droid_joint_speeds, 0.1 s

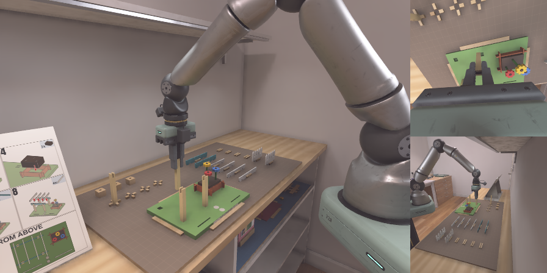R joints 9 32 -24 102 17 49 14, 497 -237 926, 0 0 -100, -82 -57 0, 12. Torso joints 502. Base. Camera 521 447 1202, -15 -95 -27, -99 15 0

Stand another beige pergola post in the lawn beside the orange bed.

[0.05, -0.02, 0.07, 0.17, -0.06, -0.18, -0.33, 1.00, 0.000, 0.000, 0.000, 0.00]
